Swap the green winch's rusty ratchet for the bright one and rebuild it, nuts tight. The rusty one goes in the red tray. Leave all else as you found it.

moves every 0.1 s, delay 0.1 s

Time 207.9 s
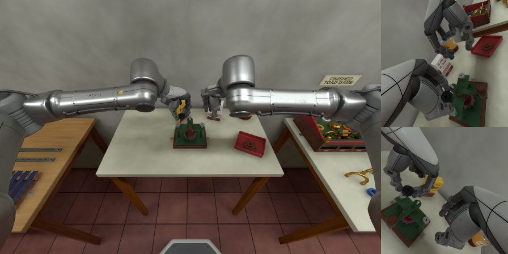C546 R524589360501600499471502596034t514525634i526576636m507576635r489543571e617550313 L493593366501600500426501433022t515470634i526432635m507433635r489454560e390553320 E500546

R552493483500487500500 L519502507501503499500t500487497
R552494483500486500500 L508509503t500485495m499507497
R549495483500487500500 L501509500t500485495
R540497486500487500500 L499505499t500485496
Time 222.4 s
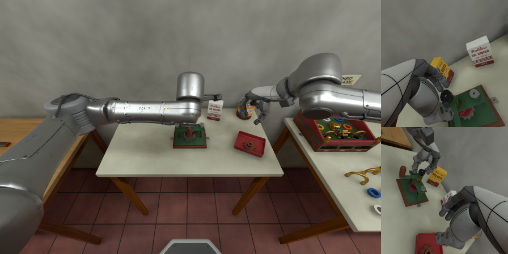C546 R553587351500600500442500581034t514525634i526576636m507576635r489543571e642538281 L498601365500600500513500401044t514479634i526419635m507418635r489457571e413564328 E500546

L520500483500517500500
L511500470500520500500i499504500m501510499
L493500459499521499500m502517497e470501490
L468500470499520499500m502529496e448498480
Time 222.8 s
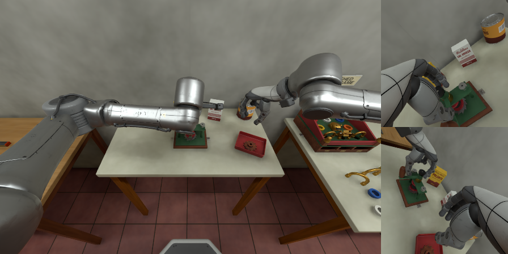C546 R554587350500600500442500581034t514525634i526576636m507576635r489543571e643538280 L501601356499600502489501401055t514476633i526420635m504391637r489457571e408564326 E500546

L451501490498520500500t498510502m504545497e437493472
L495497496501500499500t496524504i500495500m502552496e501500500 B500500500
L496497499501497499500t494535504i500493500m498543491 B500501501
Lt492545504m500497499
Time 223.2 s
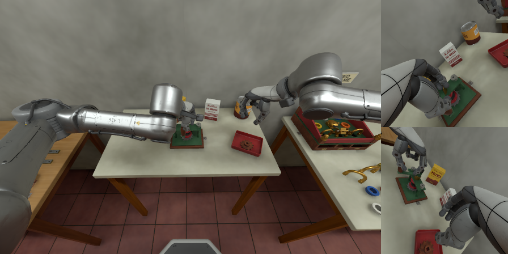C546 R552586350500600500442500581034t514525634i526576636m507576635r489543571e639538282 L495601351503600501473502404015t518455629i525418635m507429633r489457571e397565323 E500546

Lt492546502m500483504
Lt494540499m500482505
Lt494537497m500490502
Lt501495500
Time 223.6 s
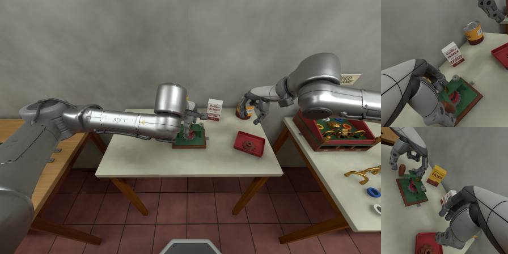C546 R553587351500600500442500581034t514525634i526576636m507576635r489543571e642539281 L497601352503600501476502403074t510504633i525413635m507415635r489457571e400565323 E500546

Lt503480502
Lt503478502
hold
Lm499498501
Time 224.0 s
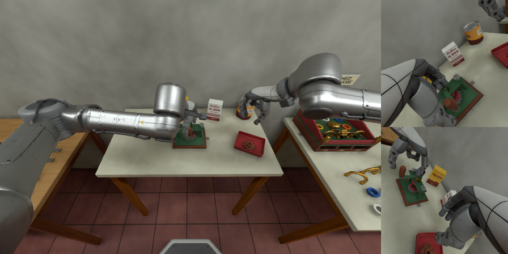C546 R553587351500600500442500581034t514525634i526576636m507576635r489543571e642539281 L498600352503600501475502403058t512488634i525413635m507414635r489457571e401565324 E500546

L499498499
L499491499t500499500
L499484499
L499482499
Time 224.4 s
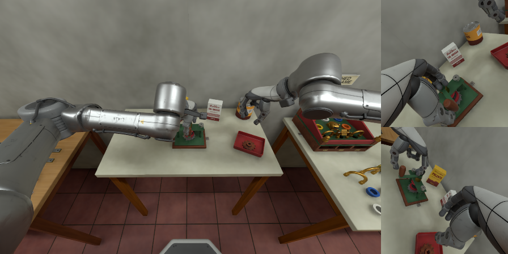C546 R554587351500600500442500581034t514525634i526576636m507576635r489543571e643539281 L498598352503600501475502403057t513486634i525413635m506412636r489457571e401563324 E500546

L499484499m501501499
L499490499
L499496499
hold
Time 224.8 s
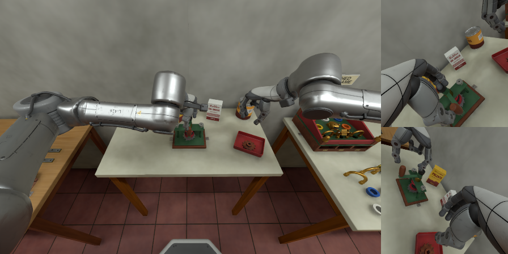C546 R553587351500600500442500581034t514525634i526576636m507576635r489543571e643539281 L498593352503600501475502403056t513485634i525413635m507413635r489457571e401560325 E500546

hold
hold
hold
L499500499
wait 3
L499499503500506501500t501497500i500503500m500503500
L499499506500513501500t501495500i500505500m500505500
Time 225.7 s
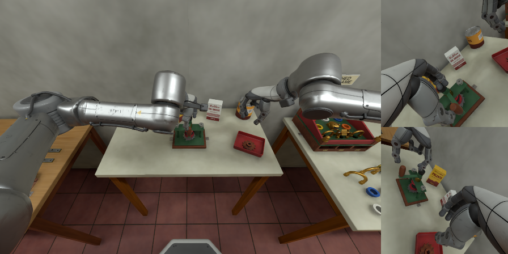C546 R553587351500600500442500581034t514525634i526576636m507576635r489543571e643538281 L498593353503600501474502404056t513485634i525413635m507413635r489457571e401560325 E500546

L498498510500516500500i500505500e487493495
L498498513500516500500t501496500i500505500m500504500
L498499516500516501500t501496500i500505500m500504500
L498500519500516501500m500504500
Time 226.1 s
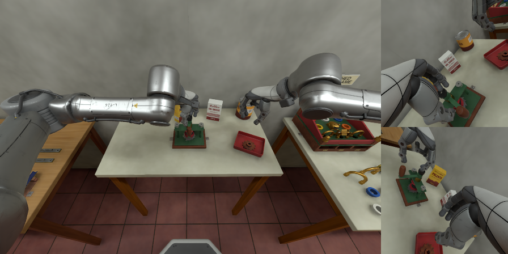C546 R554587351500600500442500581034t514525634i526576636m507576635r489543571e643538281 L497593358501600500452501412045t514480634i525420635m507419635r489457571e396557323 E500546

L498501520500516500500t501497500
L498503519500516500500t500496500i500503500
L498506514500516500500t500500501i500501500
L498509508501515500500t500498500i500501500m500501500
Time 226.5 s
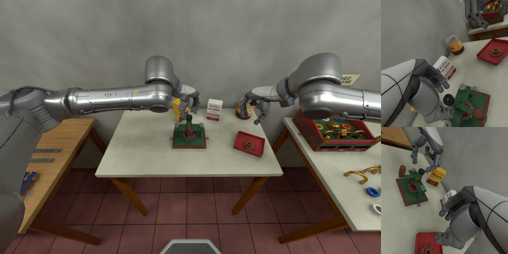C546 R554587351500600500442500581034t514525634i526576636m507576635r489543571e643538281 L497594366500600500432499427037t514476634i525424635m507422635r489457571e395555322 E500546

L498511503501509500500t500501500i500499500
L499512500500503500500t500499500m500500501
L499510499
L499508498
